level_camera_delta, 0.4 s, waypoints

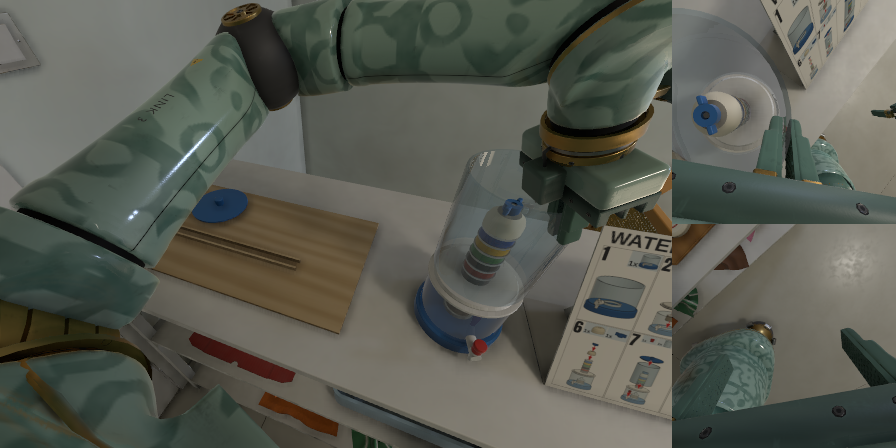R 437 599 -140, 0 100 0, 72 0 -69, 110. L 272 225 237, 39 92 5, 12 0 -99, 6. Base. Head 36 42. Camera 1335, 0 67 74, 100 0 0

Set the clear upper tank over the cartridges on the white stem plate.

R500500500 L501525500503500500495 E500500
